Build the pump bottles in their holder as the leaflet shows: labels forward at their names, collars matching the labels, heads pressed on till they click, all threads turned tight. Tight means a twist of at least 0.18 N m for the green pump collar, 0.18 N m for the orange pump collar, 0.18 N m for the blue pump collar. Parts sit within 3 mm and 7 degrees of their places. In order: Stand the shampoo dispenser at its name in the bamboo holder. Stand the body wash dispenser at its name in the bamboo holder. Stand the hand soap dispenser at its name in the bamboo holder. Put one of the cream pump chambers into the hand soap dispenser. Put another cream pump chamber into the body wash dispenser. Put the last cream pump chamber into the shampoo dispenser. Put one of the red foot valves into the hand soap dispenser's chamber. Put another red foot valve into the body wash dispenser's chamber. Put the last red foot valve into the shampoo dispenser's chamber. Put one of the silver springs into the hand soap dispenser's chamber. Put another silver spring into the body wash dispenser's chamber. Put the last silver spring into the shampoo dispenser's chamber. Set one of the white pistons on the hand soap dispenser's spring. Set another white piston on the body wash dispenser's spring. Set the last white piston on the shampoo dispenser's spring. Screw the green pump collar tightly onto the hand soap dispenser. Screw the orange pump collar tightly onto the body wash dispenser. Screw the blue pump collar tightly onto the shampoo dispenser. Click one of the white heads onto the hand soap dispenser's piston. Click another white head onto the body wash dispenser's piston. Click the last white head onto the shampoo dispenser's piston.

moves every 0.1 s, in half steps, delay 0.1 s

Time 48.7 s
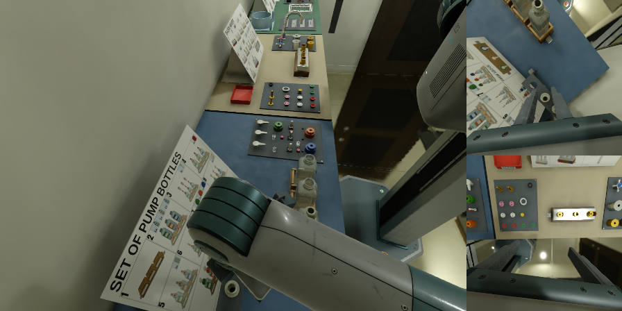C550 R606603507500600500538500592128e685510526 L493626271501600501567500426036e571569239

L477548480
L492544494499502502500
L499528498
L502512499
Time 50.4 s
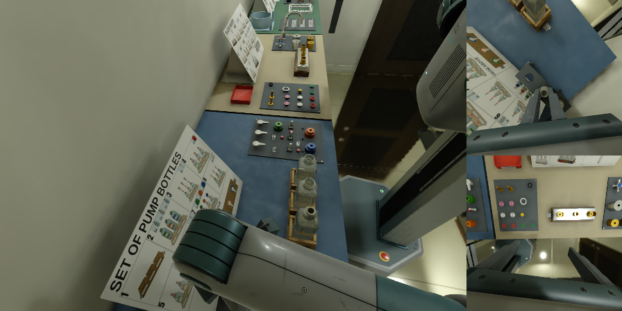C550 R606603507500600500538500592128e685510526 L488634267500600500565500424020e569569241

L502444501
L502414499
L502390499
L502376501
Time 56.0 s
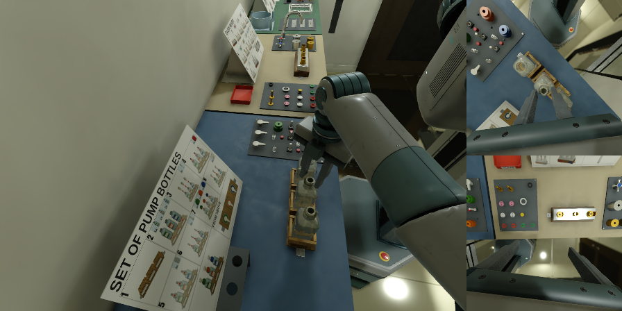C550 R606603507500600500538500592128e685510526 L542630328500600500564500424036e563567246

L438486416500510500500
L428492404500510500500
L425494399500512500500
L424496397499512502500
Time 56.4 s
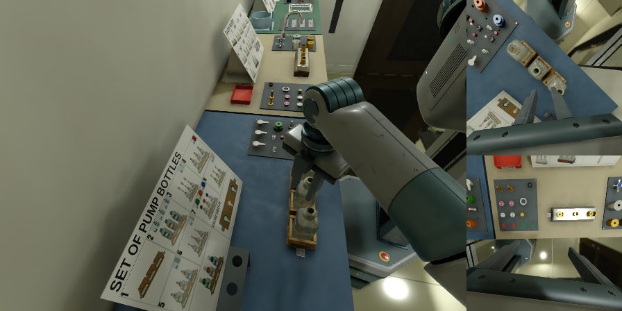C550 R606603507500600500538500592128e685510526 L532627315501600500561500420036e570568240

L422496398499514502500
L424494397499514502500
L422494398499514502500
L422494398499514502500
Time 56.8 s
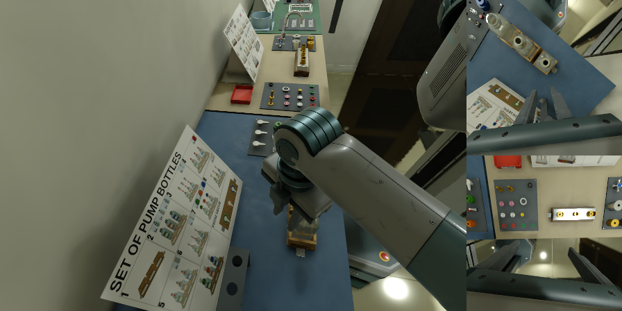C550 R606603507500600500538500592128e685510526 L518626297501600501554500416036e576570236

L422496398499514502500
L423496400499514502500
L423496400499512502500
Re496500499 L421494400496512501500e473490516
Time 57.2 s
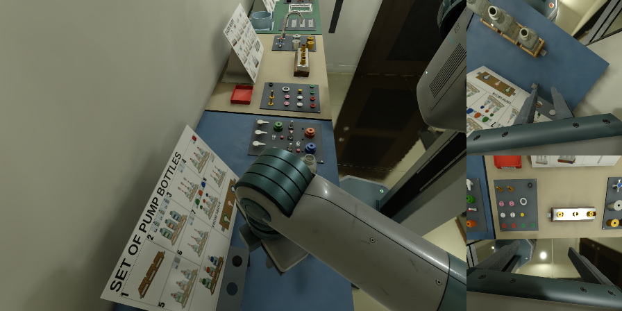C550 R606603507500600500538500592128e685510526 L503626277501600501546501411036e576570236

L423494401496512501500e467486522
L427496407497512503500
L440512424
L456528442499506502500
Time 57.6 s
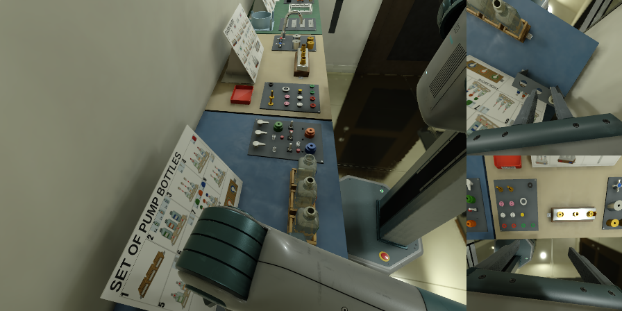C550 R606603507500600500538500592128e685510526 L490625260501600501539500408036e571568240

L474544468
L488548487
L498536499
L501518502
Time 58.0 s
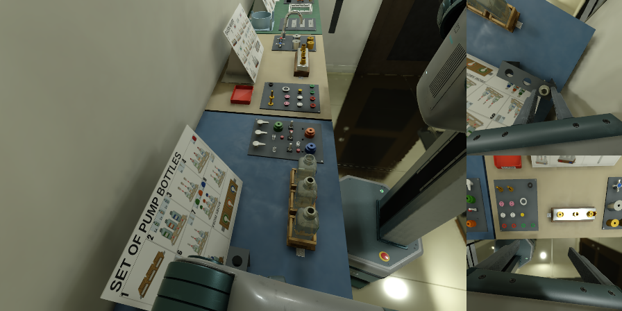C550 R606603507500600500538500592128e685510526 L485632254501600501538501407036e569569241

L502504501
hold
hold
hold
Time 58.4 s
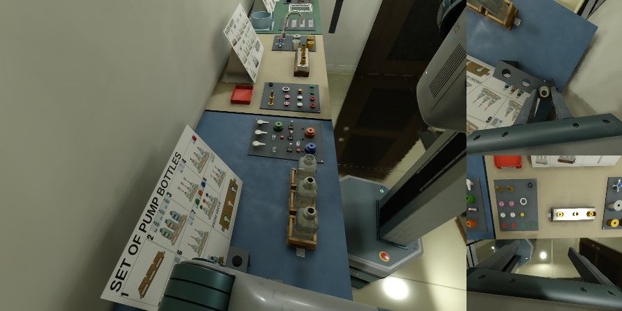C550 R606603507500600500538500592128e685510526 L485635254500600500538500407036e569570241

L502496501500500500464
hold
hold
hold
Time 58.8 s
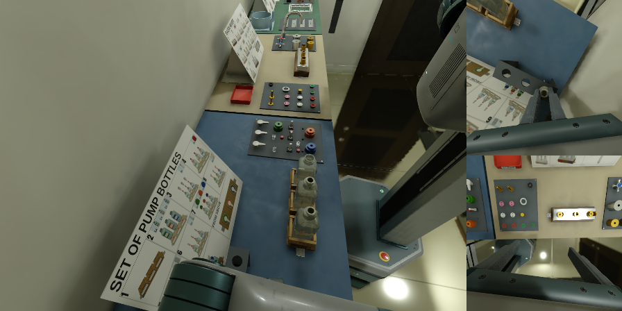C550 R606603507500600500538500592128e685510526 L485635254500600500538500407020e569570241

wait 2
L502496501
L502494501
L502478501
L502452499
L502420499
L502392501
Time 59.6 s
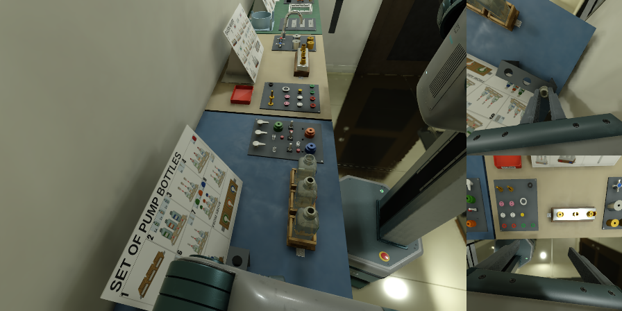C550 R606603507500600500538500592128e685510526 L485628254500600501538500407020e569569241

L503374503
L503364503
L509376508
L516398520e489466514
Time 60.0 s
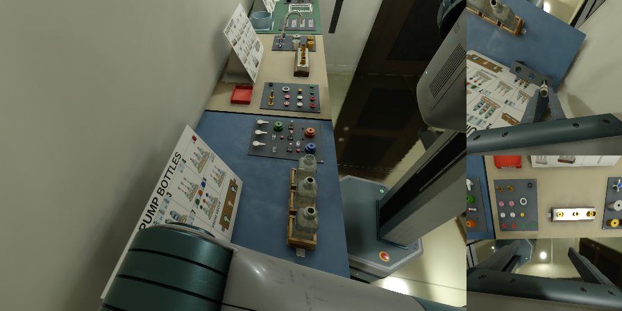C550 R606603507500600500538500592128e685510526 L485606254500600501538501407020e566563244

L533428542
L550456573
L565478596
L576488609
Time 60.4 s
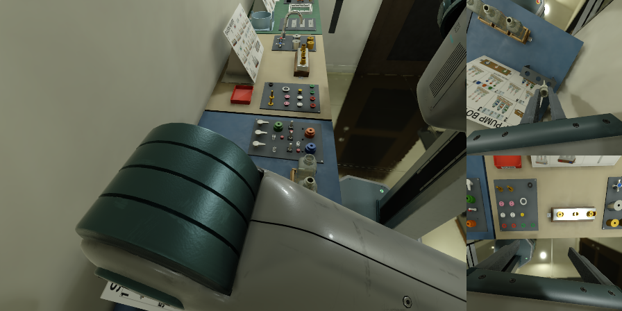C550 R606603507500600500538500592128e685510526 L490597263500600500538500407020e567561243

L579492614
L580492616
L580494616
L580494616
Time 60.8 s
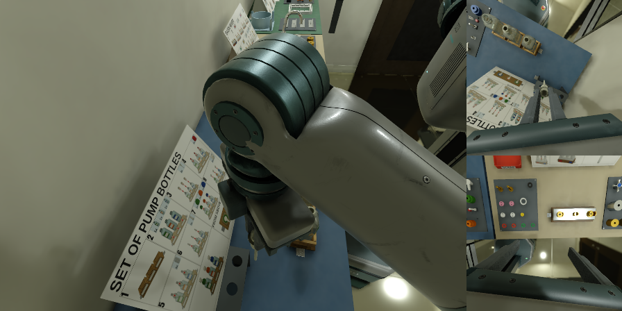C550 R606603507500600500538500592128e685510526 L505595285499600499538500407020e569562241

L580494616e487486512
L580494616
L580492616
L578492619
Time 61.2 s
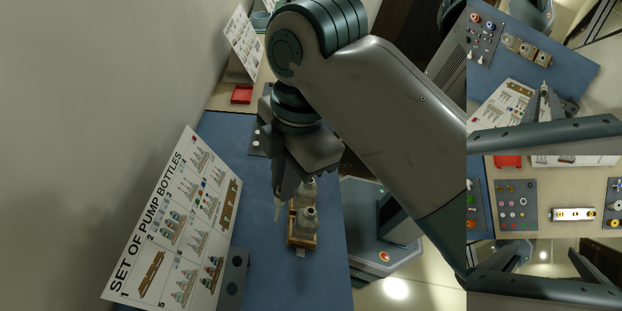C550 R606603507500600500538500592128e685510526 L518594305499600499538500407020e567560243

L578494617
L578496617
L578496617e451466552
L580498616e448458563
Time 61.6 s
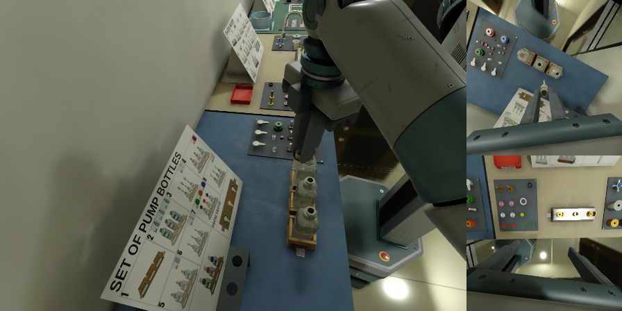C550 R606603507500600500538500592128e685510526 L530593323499600499538500407020e561557248

L579500614e447454570
L576502611
L566508597502500499500
L551518577
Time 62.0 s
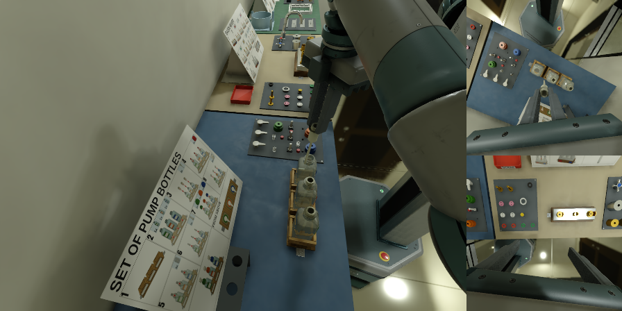C550 R606603507500600500538500592128e685510526 L544594344499600499538500407020e550547263

L535520550
L520516525
L509508508501500498500
hold
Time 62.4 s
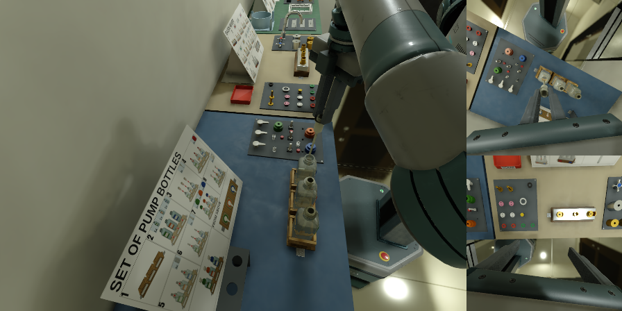C550 R606603507500600500538500592128e685510526 L548597351499600500538500407020e547546268

hold
hold
L502522501
L504550501
L504580501
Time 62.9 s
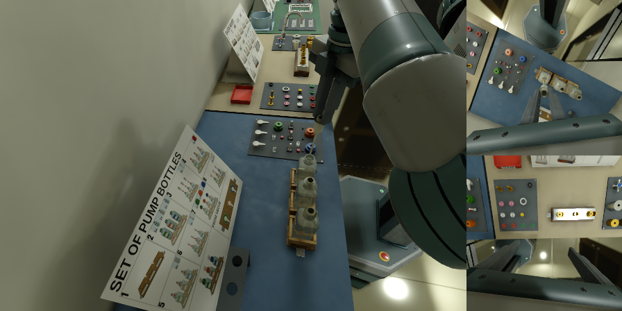C550 R606603507500600500538500592128e685510526 L548598351500600500537500407020e546547268

L502598499
L502608499e493548492
L502606499
L504592499
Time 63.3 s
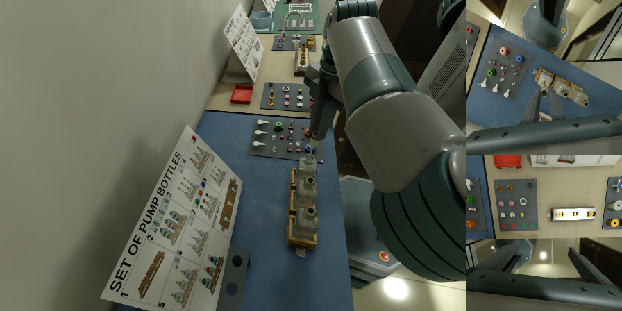C550 R606603507500600500538500592128e685510526 L548614351500600500537499407020e545554267

L504574499
L502554499
L502538499
L502528499
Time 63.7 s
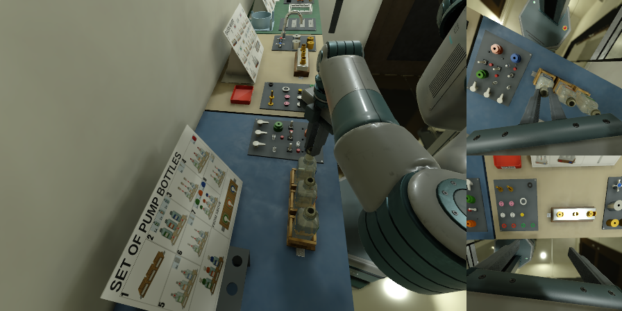C550 R606603507500600500538500592128e685510526 L549629351500600500537500407020e544562267

L502522499
L502514499
hold
hold
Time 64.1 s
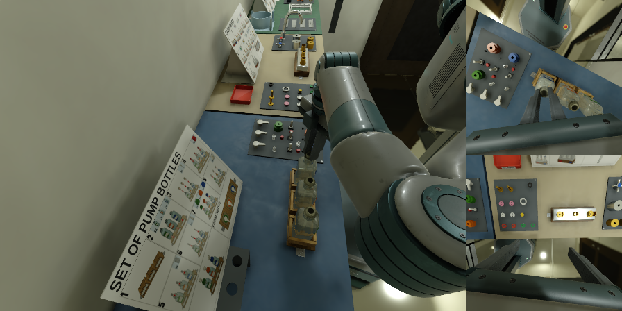C550 R606603507500600500538500592128e685510526 L549633351500600500537500407020e544564267

hold
hold
hold
L501500498
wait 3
L501498498500500500516
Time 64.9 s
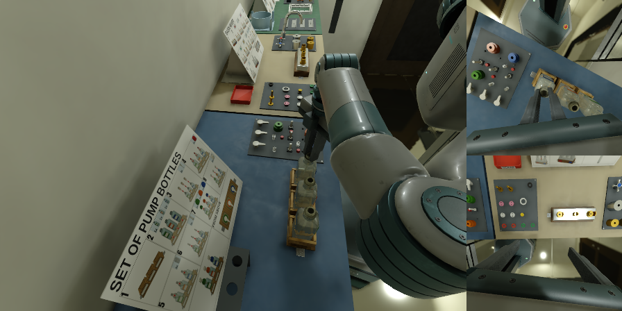C550 R606603507500600500538500592128e685510526 L549633351500600500537500407020e544564267

hold
hold
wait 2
L502496499
L501490502
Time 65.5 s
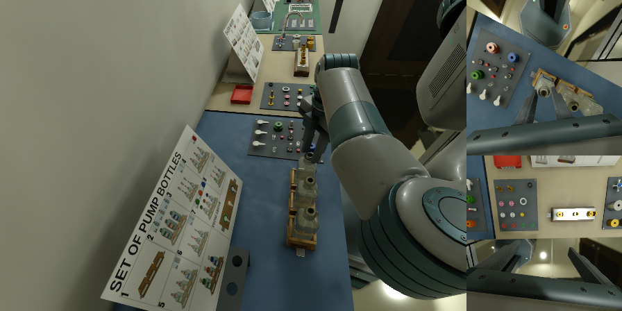C550 R606603507500600500538500592128e685510526 L549633351500600500537500407036e544564266

L500476508
L498464521500502500500
L495466547500506500500e470472548
L490480574501510502500
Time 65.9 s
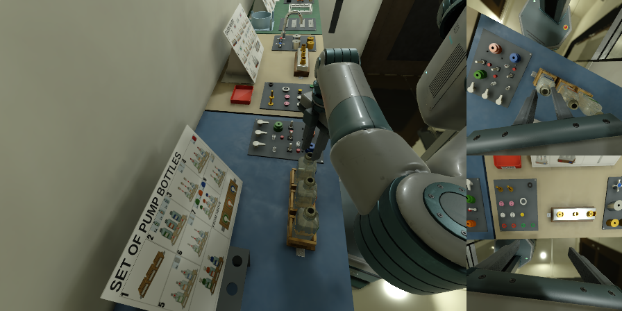C550 R606603507500600500538500592128e685510526 L548630353500600500537500407036e543562268

L487506600500516500500
L483528613500518500500
L484546617500520500500
L484554615501522502500e453522626
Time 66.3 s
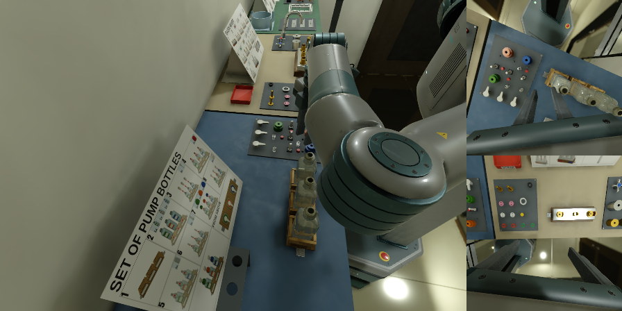C550 R606603507500600500538500592128e685510526 L546630368500600500529499404036e534560284

L485560613502522501500
L485562613502522501500
L486564608502520501500
L485564604502518501500
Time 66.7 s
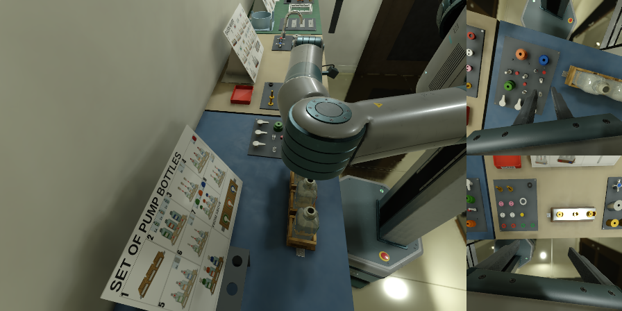C550 R606603507500600500538500592128e685510526 L543640389500600499517499401036e527565306

L487562583502514501500
L492556559502510501500
L496538530
L497520511
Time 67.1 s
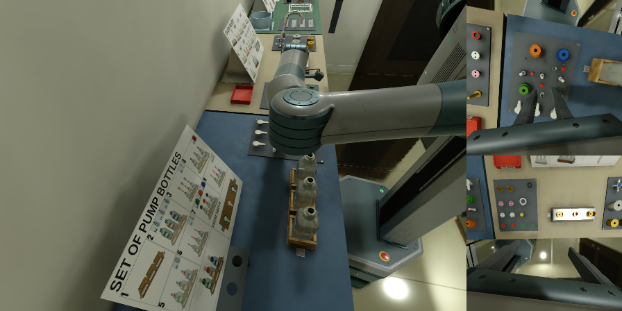C550 R606604507500600500538500592128e685510526 L540651405501600499507499400036e524572322

hold
hold
hold
L501528496500500500488
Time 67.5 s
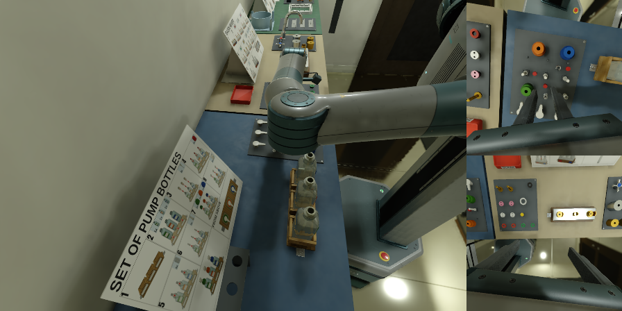C550 R606603507500600500538500592128e685510526 L540654406500600500507500400036e524574324

L503556495e501532504
L502572493e502540506
L501568496e502534506
L501544498e502524506
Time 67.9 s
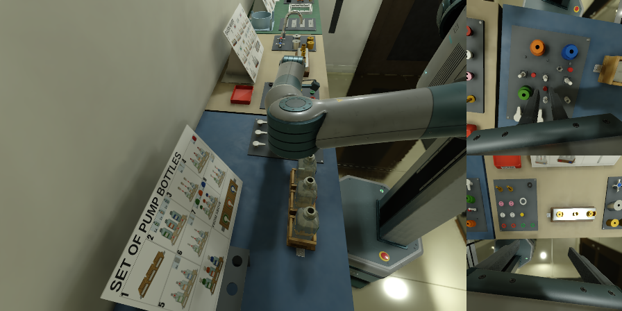C550 R606603507500600500538500592128e685510526 L540663406500600500507500400024e524579324

L501524498e501514504
Le501506502
hold
hold
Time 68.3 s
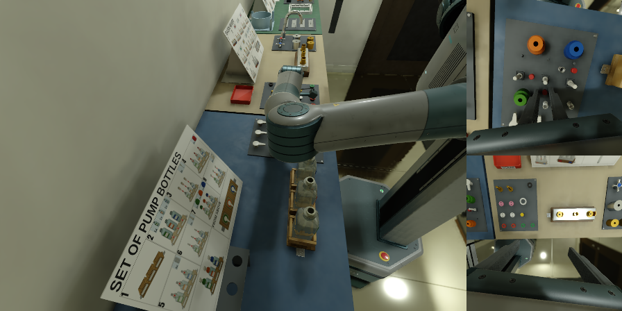C550 R606603507500600500538500592128e685510526 L540668406500600500507500400024e524581325

hold
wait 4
L501498496500500500476
hold
hold
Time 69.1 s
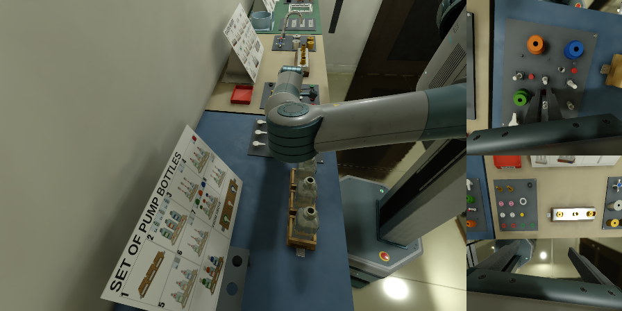C550 R606603507500600500538500592128e685510526 L540668406500600500507500400012e524581325

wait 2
L502498499
L502496499
L501494498
L501480498
L501458496
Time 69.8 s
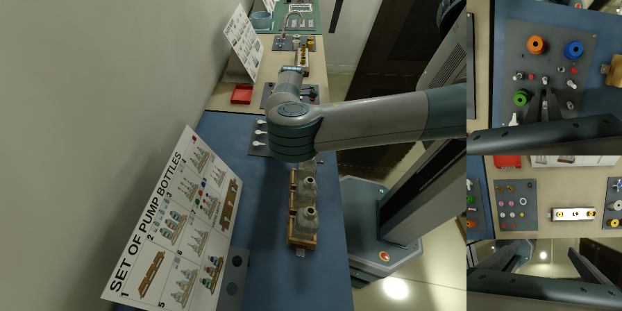C550 R606603507500600500538500592128e685510526 L540667406500600500507500400012e524581325

L500432487
L500410471
L501404446
L500410421
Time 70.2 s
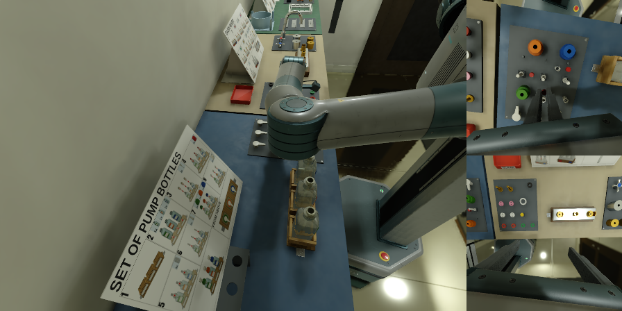C550 R606603507500600500538500592128e685510526 L540657404500600500507500400012e524575322

L501422402
L498430392
L499434390e528464390
L499438388e535464386
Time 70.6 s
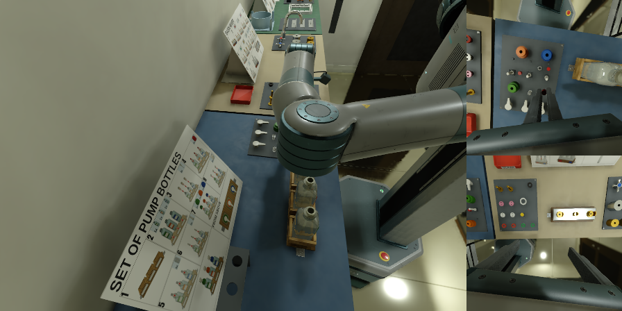C550 R606603507500600500538500592128e685510526 L540643389500600501506501400012e527567305

L498440386
L499444384
L499446382
L499450382
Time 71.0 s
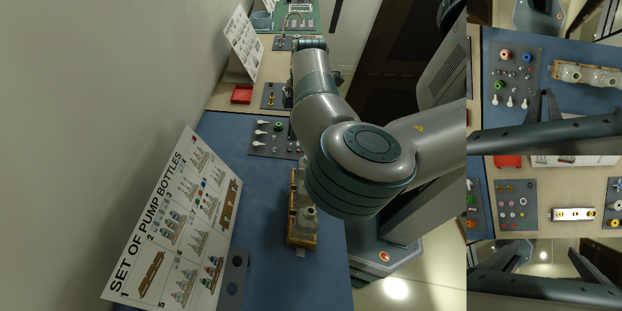C550 R606603507500600500538500592128e685510526 L539632369500600501506501400012e534561284

L500456379
L500462379
L500468377
L499470375e589512397
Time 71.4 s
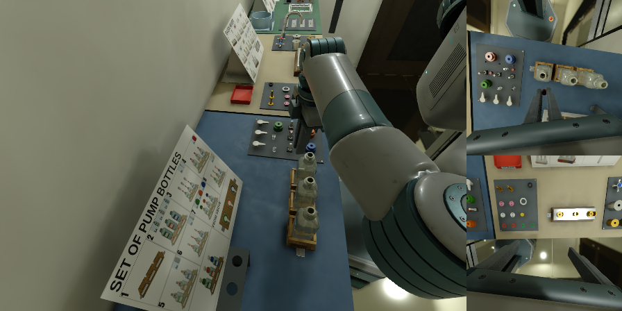C550 R606603507500600500538500592128e685510526 L539624345500600500506501400012e550562259

L499474375e593514404
L499476375e594518414
L500478379
L499480388
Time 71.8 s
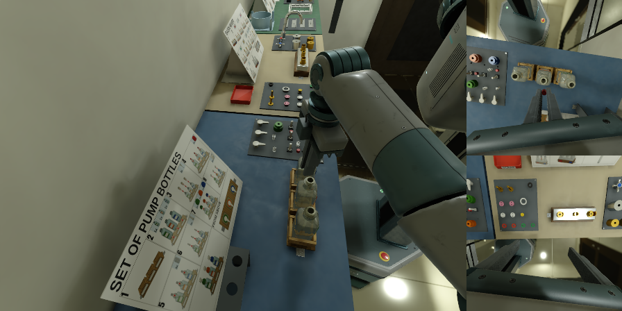C550 R606603507500600500538500592128e685510526 L538619323500600501506501400012e568565242

L500492406
L499510432
L500520458
L501518481
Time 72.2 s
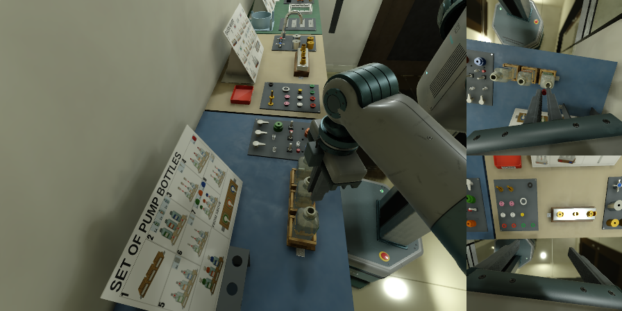C550 R606603507500600500538500592128e685510526 L538619308500600500507500400012e579569235

hold
hold
hold
hold
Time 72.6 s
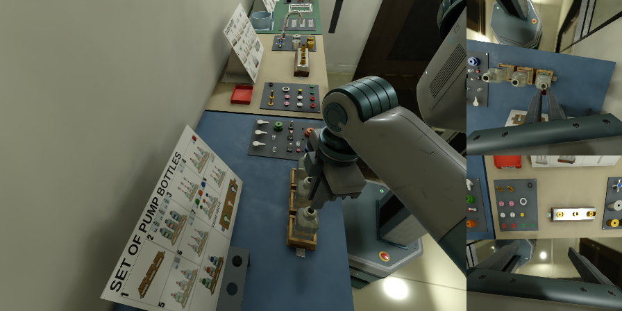C550 R606603507500600500538500592128e685510526 L537621306500600500506500400012e579569234

hold
L502498501
L503498503
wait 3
L504520501
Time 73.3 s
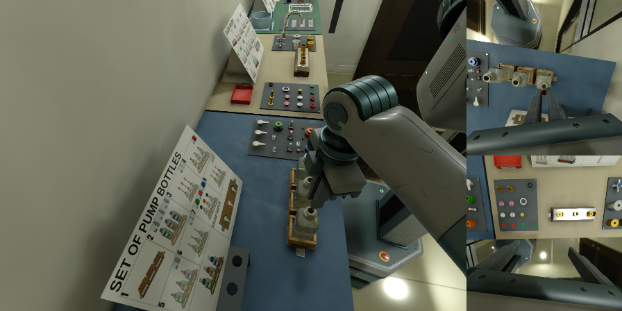C550 R606603507500600500538500592128e685510526 L538621307500600500507500400012e579569234

L504540501
L504550501
L502542499
L502532499
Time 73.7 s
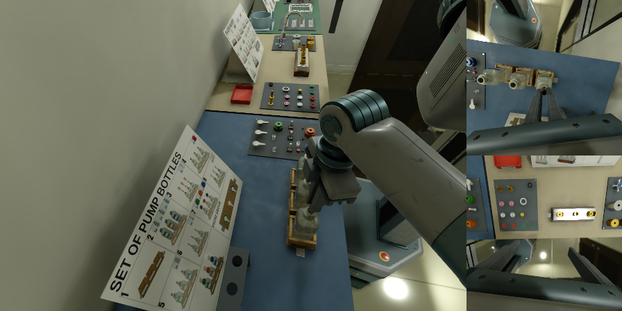C550 R606603507500600500538500592128e685510526 L538627307500600500507500400012e580570234

L502524499
L502516501
hold
hold
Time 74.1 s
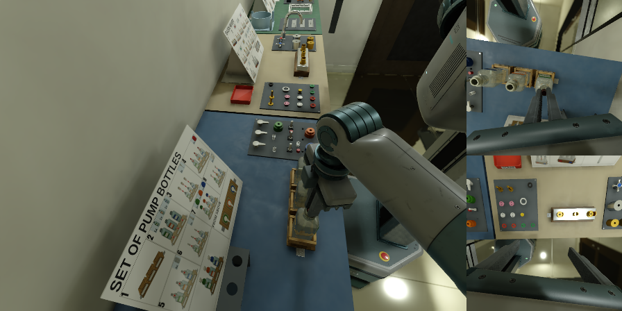C550 R606603507500600500538500592128e685510526 L538632307500600500507500400012e580571234

hold
L502498499500500500512
hold
hold
